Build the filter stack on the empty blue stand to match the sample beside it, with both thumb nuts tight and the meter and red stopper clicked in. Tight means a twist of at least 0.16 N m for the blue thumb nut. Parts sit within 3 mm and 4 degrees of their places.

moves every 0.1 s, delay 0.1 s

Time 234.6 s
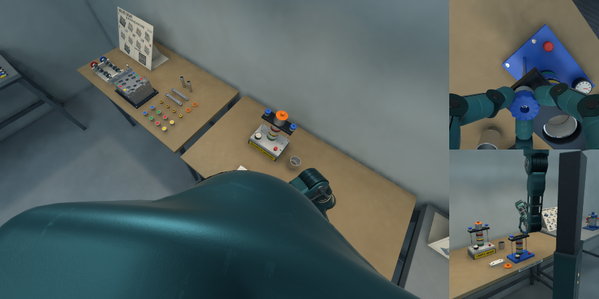C563 R586680280500600500410500544023t500481652i517510652m483510652e518645254

R500499500500516500500
hold
hold
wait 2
R500499501
R500498501
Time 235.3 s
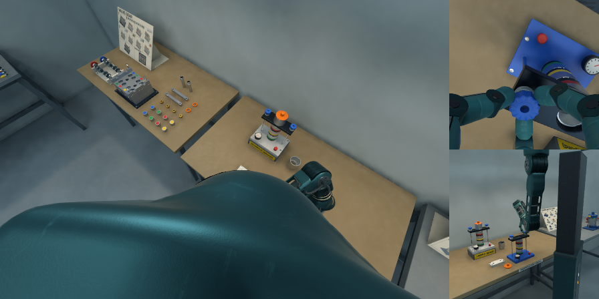C563 R586680280500600500427500568023t500481652i517510652m483510652e522644257

hold
hold
R500498501500514500500
R500498501500526500500
R500498501500520500500
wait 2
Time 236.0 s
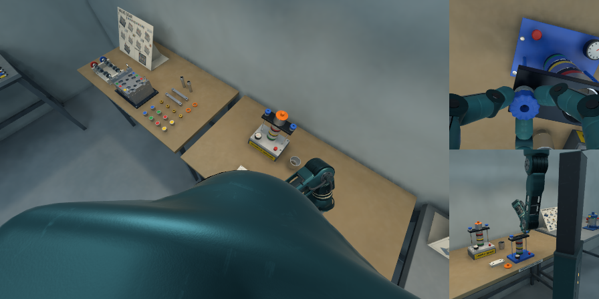C563 R586680280500600500446500584022t500480652i517510652m484510652e525644259

Rt500514493i482490490m518490490
Rt500505498i494496497m506496497
Rt500499500i501500500m499500500
Rt500499500
Rt500499500i501501500m498501500
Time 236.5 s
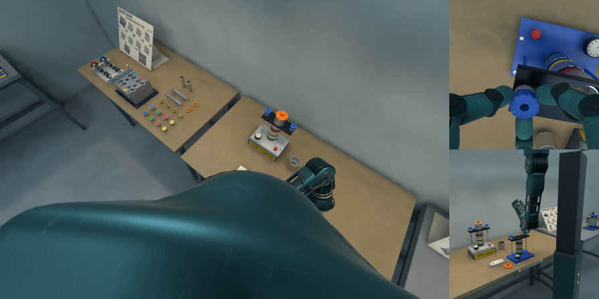C563 R586680280500600500446500584026t500478652i519511652m483510652e525644260

Rt500498500i501501500m498501500
Rt500495500i505503500m494503500
Rt500493500i505503500m494504500
Rt500495500
Rm497502500
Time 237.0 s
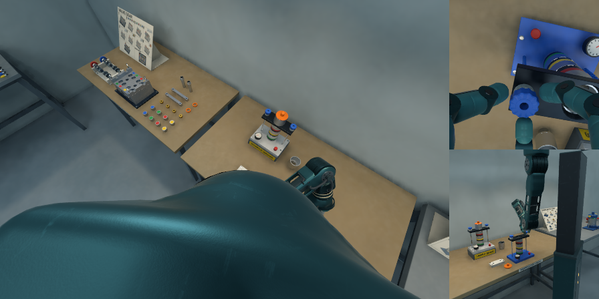C563 R587679280500600500447500585038t500472652i524514653m477513652e525643260

hold
hold
R499501500500497500500
R499501500500484500500
R500500500500469500500
R500500499500462500500
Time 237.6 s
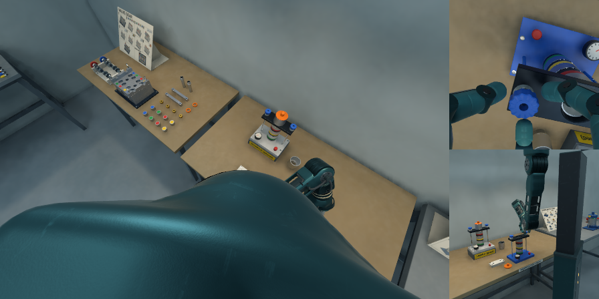C563 R586680280500600500438500579041t500471652i525514653m475514652e524644259

R500500499500460500500
R499499500500461500500
R500499500500461499500
R500500500500461499500
R500501499500464500500
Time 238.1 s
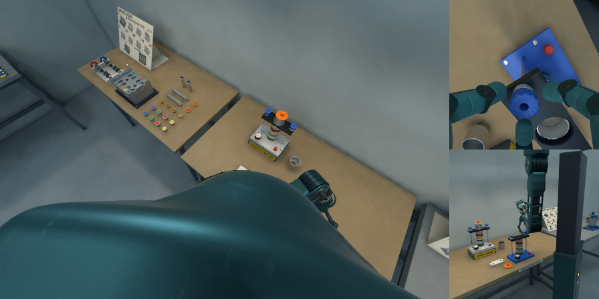C563 R586679280500600500401500516041t500471652i525514653m475514652e516646252

R500500499501478500500
R500500500501492500500
R500500500
hold
hold
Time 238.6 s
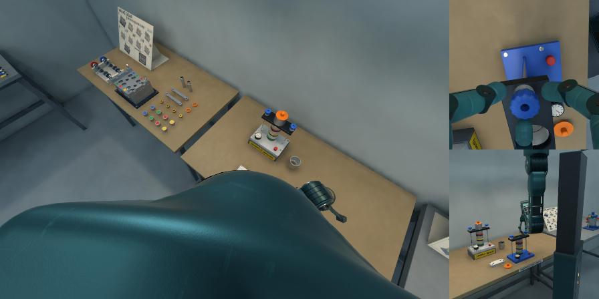C563 R586680280500600500402500481041t500471652i525514653m475514652e513646250

hold
hold
hold
R499501500
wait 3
Rt500505500i495497500m504498500
hold
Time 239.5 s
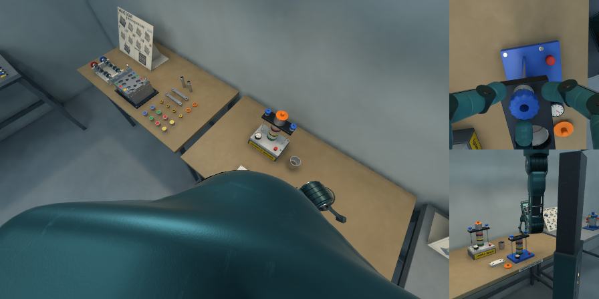C563 R586680280500600500402500481041t500471652i525514653m475514652e513646250

Rt500505500m504498500
Rt500505500i495497500m504498500
Rt500505500i495497500m504498500
Rt500505500i495497500m504498500
Rt500499500i500500499m504498500
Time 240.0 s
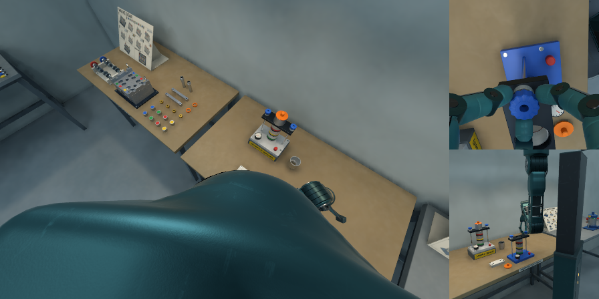C563 R586680280500600500402500481027t500478653i519511653m481511652e513646250

R500500500t500502499i497498498m501499499
Rt500509496i488493494m510495495
Rt500516493i481489490m516491491
R500500500500509500500i480489490m517490491
R500500500500526500500
R500500500500538500500
R500499501500541500500t500515493m517490491
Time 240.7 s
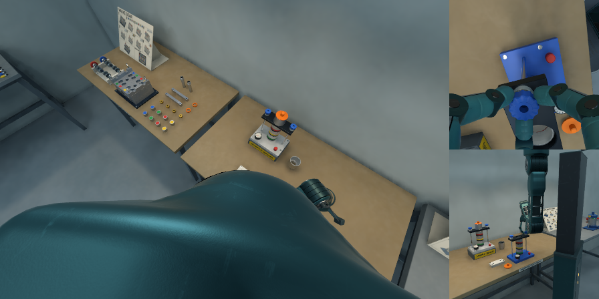C563 R586680280500600500400500499023t500480652i517510652m483510652e514646251

R500499501499542500500t500517492i480488488m520489489
R500500501499542500500t500519491i477487486m522487487
R500499501500532500500t500520490i476486485m523487486
R501499501500516500500
R501500500500505500500
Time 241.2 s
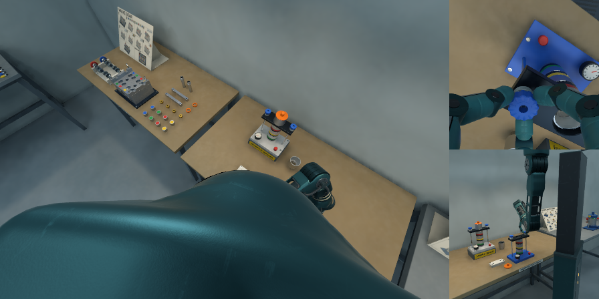C563 R586680280500600500424500565023t500480652i516509652m483510652e521645257

hold
hold
hold
R500500501500515500500
R500499501500527500500
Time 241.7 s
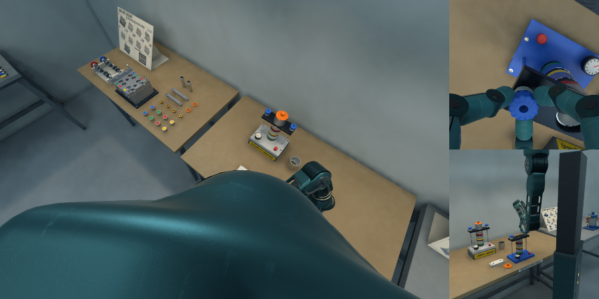C563 R586680280500600500429500570022t500480652i516509652m483510652e522645257

R501500500500520500500
hold
hold
Rt500515493i482489490m517489490
R500499501t500505498i494496497m506496497
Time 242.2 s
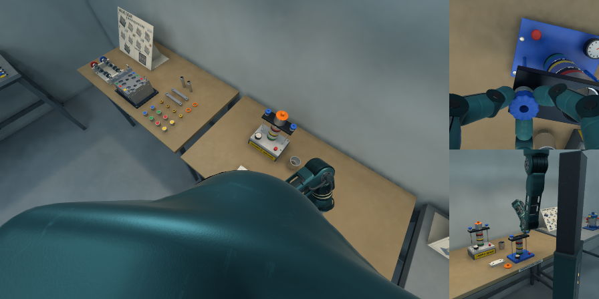C563 R587680280501600500446500584022t500480652i517510652m483510652e525644259

Rt500499500i501500500m499500500
Rt500499500
Rt500499500i501501500m498501500
Rt500498500i501501500m498501500
Rt500495499i505503499m495503500
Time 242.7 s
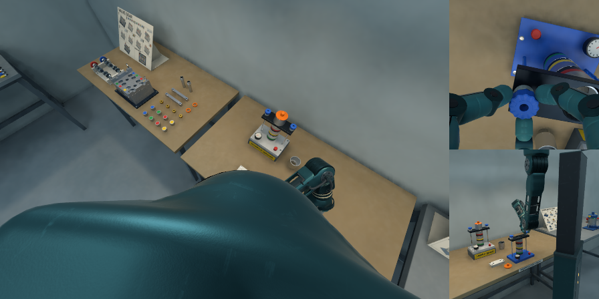C563 R586680280501600500446500584028t500478653i519511653m481511652e525644260

Rt500488499i510506499m490506500
Rt500484500i514508500m486508501
Rt500482500i516509500m484509500
Rt500487500i513507500m487507500
hold
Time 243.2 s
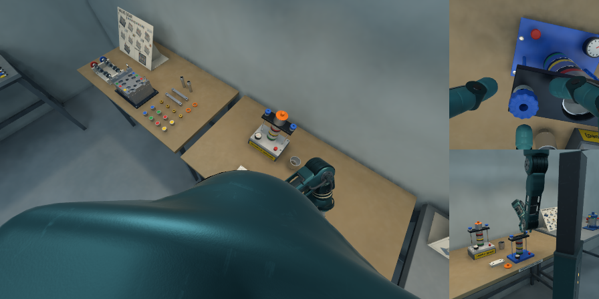C563 R586680280501600500447500585064t500459652i534520653m466520653e525644260

hold
hold
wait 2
R500498500500499500500
R501490502500494500500
R502483505500489500500
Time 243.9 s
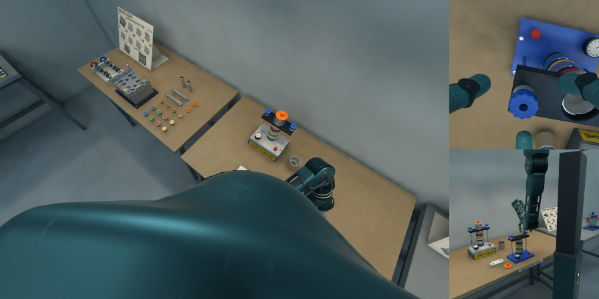C563 R586679280501600500446500584075t500454652i540523652m460523652e525644260

R503482510500484500500
R505487515500482500500
R506494519500481500500
R507500522500481500500
R508505526500481500500
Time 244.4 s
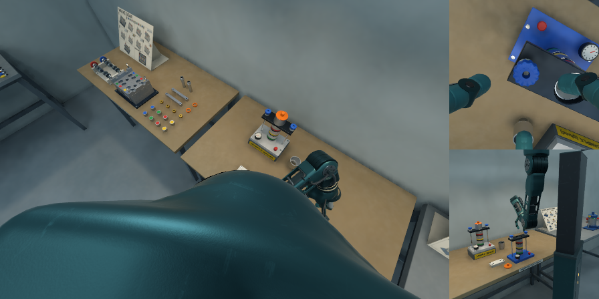C563 R589672286500600500424500565076t500454652i540523652m460523652e527643262

R508509528500481500500
R508511529500481500500
R509512531501481500500
R509514532501481500500
R509515533501481500500
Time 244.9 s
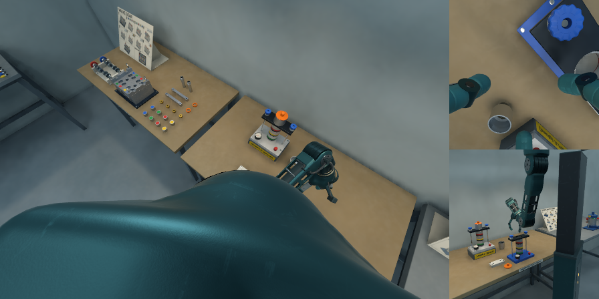C563 R593677302500600500406500533076t500454652i540523652m460523652e530641267

R508516534501482499500
R508516534501482499500
R508517533500481500500
R508517533501481500500
R507517532501481499500
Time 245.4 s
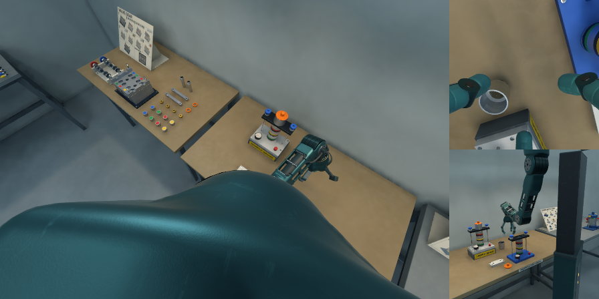C563 R598686321499600499400499498076t500454652i540523652m460523652e534638274

R506517530501481499500
R505516528501481500500
R505515525501481500500
R504513520501482499500
R503510515501484499500
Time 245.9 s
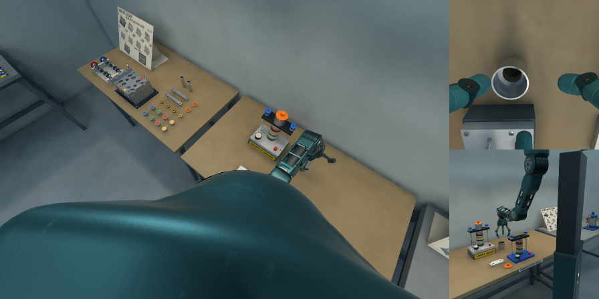C563 R601695337500600499407499462076t500454652i540523652m460523652e540632282

R502505508501490500500
R501501502
hold
R500500500
hold
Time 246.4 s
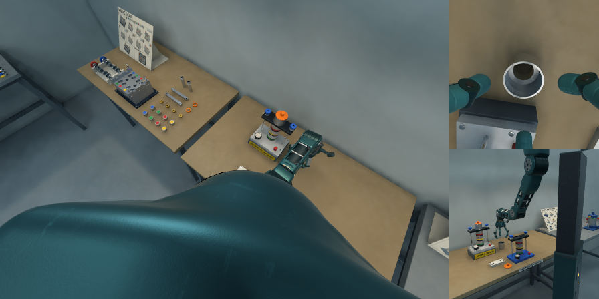C563 R602698341500600500414500448076t500454652i540523652m460523652e542631284

R500501500
R500505500e499505500
R500512500e500513500
R500516500e500517500
R500514500e500515500
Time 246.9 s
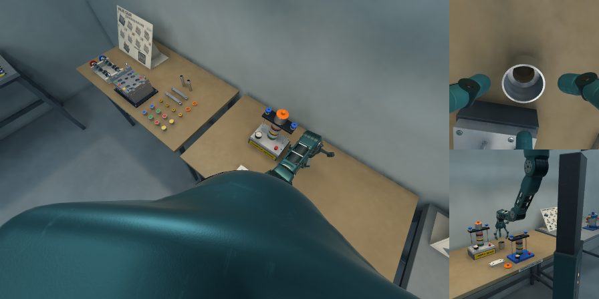C563 R602698341500600500414500448076t500454652i540523652m460523652e542629284

R500507500e500508500
hold
hold
hold
hold
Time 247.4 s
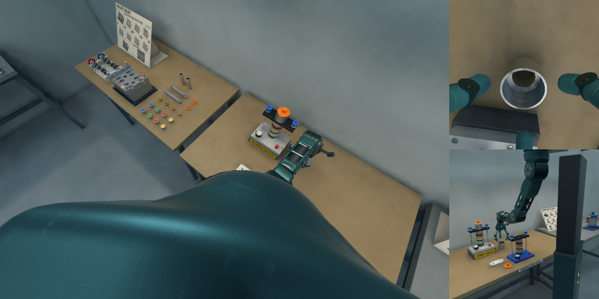C563 R602698341500600500414500449076t500454652i540523652m460523652e542631284

R500506500t500501500i499499500m501499500
R499513500t500503500i495497500m505497500
R499518500t500516497i480489495m519489495
R500522500t500503500i497498500m503498500
R500522500t500499501i503502501m497502501
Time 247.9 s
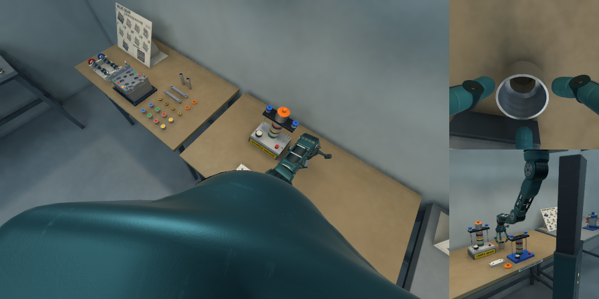C563 R601704341500600500414500448054t500463651i530517651m470517651e542630285

R500520500t500493502
R501513501500500499500
R500507500t500499500
hold
hold
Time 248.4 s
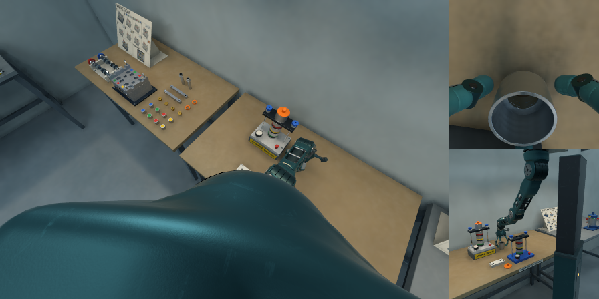C563 R601712341500600500414500449069t500457653i537521653m463521653e545627287

hold
hold
Rt500503500i497498500m503498500
Rt500505500i495497500m505497500
Rt500505500
Rt500505500i495497500m505497500
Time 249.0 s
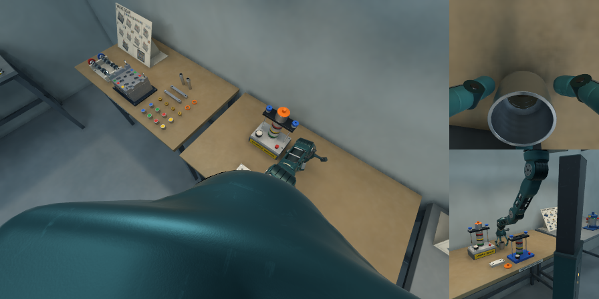C563 R601712341501600500414501449064t500460653i535520653m465520653e545627287

Rt500505500i495497500m505497500
Rt500505500i495497500m505497500
Rt500500499i498499500m501500500
Rt500509497i489493496m512493496
Rt500519494i477487490m523487490
Rt500526491i470482484m531482484
hold
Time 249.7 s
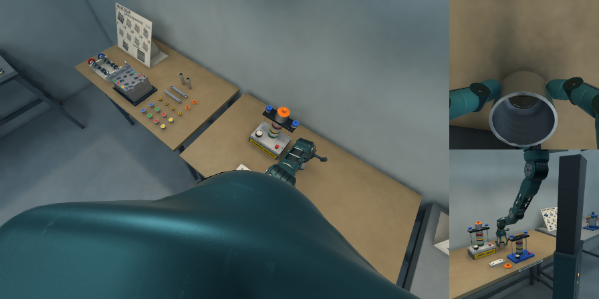C563 R601712341501600500414500449051t500465652i529517652m471517652e545627287

R500498500
R500494500m529483485
R498484496500502500500
R494474489500505500500
R490465481500507500500
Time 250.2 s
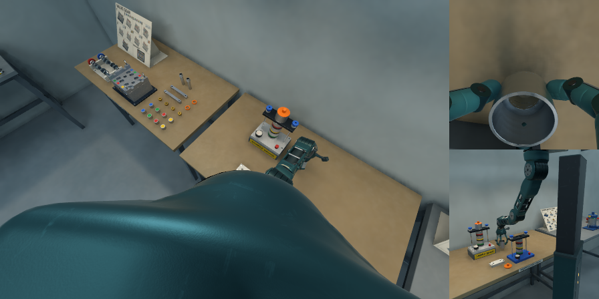C563 R601707339501600500413501450051t500466652i529517652m471517652e543629285

R486459476500508500500
R484457472499510500500
R483457469499512501500
R483459468499513501500
R482460468499513501500
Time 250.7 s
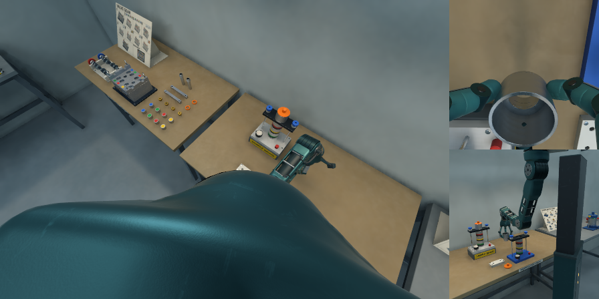C563 R593684325501600501405501467051t500466652i529517652m471517652e532639273

R480461466499514501500
R479464465499515501500
R478468464499515501500
R477472463499515501500
R478481464499514500500
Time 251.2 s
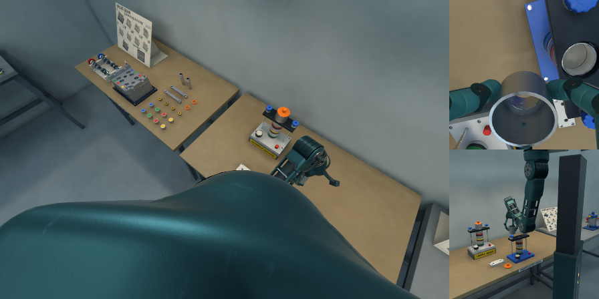C563 R581665306501600501400501494051t500466652i529517652m471517652e525643265

R480491468499513500500
R484502474499512501500
R488509481499510501500
R494508490
hold
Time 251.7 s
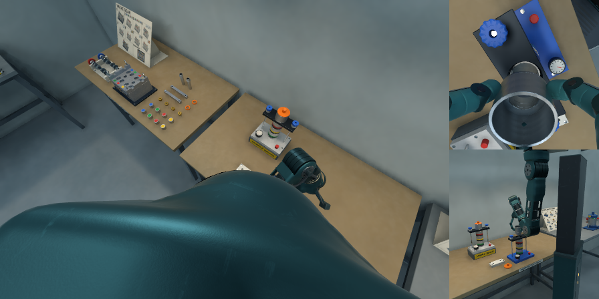C563 R572664292501600500401501515051t500466652i529517652m471517652e517645257

hold
hold
R500500500
hold
R500502500499500502500
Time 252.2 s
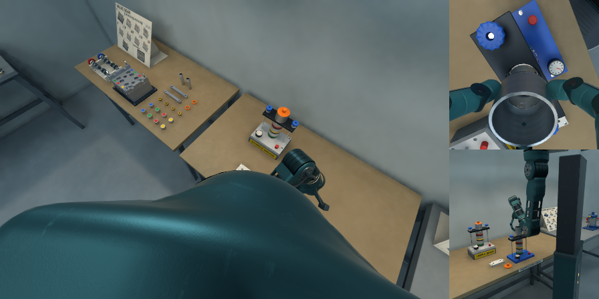C563 R572664291500600500401500515051t500466652i529517652m471517652e517645256

R501508501496501505500
R502512502495500507500
R503512502495500507500
R502509501497500505500
R501506501499500502500
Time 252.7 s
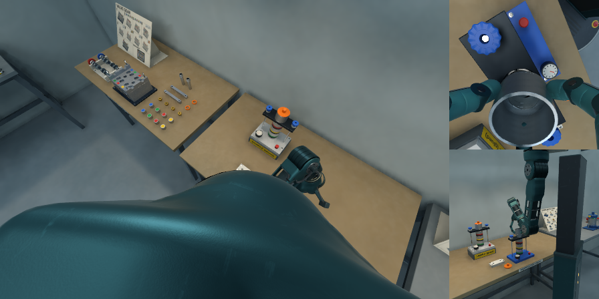C563 R573669292490599493402492516051t500466652i529517652m471517652e520644259

R501503501
R503501502
R503501502
R501501501501500498500
R498501499503500495500
